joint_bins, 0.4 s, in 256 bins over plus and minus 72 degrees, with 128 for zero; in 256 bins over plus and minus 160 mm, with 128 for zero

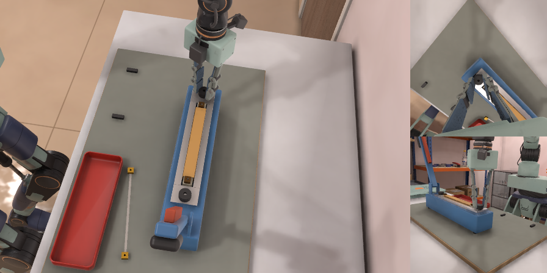R joints -26 44 -18 80 14 58 125, 593 150 128, 0 0 -100, 87 -49 0, 23. Torso joints 354. Base. Camera 635 -595 988, -2 58 -82, 99 14 7

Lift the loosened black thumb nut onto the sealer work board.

139 127 146 128 113 127 56 29 128 128 128 128
